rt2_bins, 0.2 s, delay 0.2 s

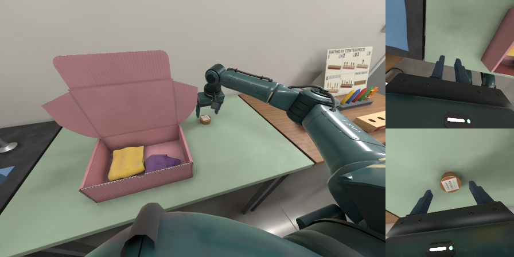R 600 -238 866, 23 -1 -97, 0 100 -1, 88. L 368 385 955, -1 0 -100, 0 -100 0, 25. Base. Head -16 42. Camera 110 -23 1238, 71 -20 -67, -27 -96 0

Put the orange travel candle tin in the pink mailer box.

0 128 128 128 128 128 128 50 128 128 128 128 128 128 197 128 128 128 128 128
